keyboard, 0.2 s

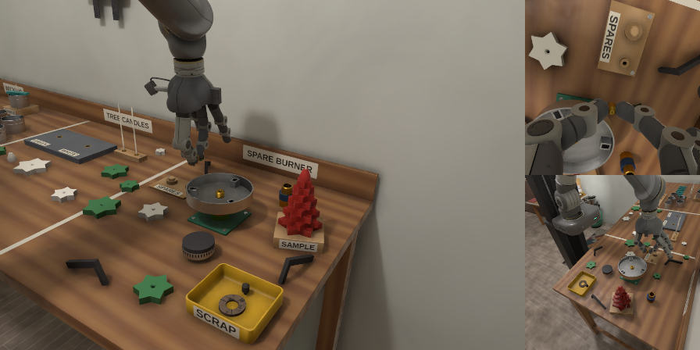R -133 323 775, 3 100 7, 32 -7 94, 6, tips 0 -17 175, 30 103 173, 0 13 177, -30 104 173. Camera 1239, 2 43 90, 100 -5 0

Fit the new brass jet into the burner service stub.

> d28 r8 s40 q5 x6 index 0 -2 1 ring 0 2 -1
